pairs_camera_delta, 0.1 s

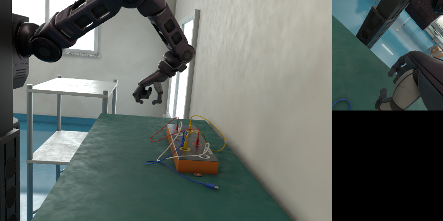R -59 -18 957, -9 98 19, -99 -6 -13, 15, tips 14 20 90, 14 59 91, 6 36 62, -9 34 55, -18 33 50. Base. Camera 376, 9 -98 -20

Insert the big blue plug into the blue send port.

position x=+7 y=+5 z=-16 rotation rx=-1.4 ry=-10.3 rz=-2.9 grip=-1 thumb thumb_x=+0 thumb_y=+0 thumb_z=+0 index index_x=+0 index_y=+0 index_z=+0 middle middle_x=+0 middle_y=+0 middle_z=-1 ring ring_x=+0 ring_y=+0 ring_z=+0 little little_x=+0 little_y=+0 little_z=-1 | base forward=+0 left=+0 turn_left=+0.0
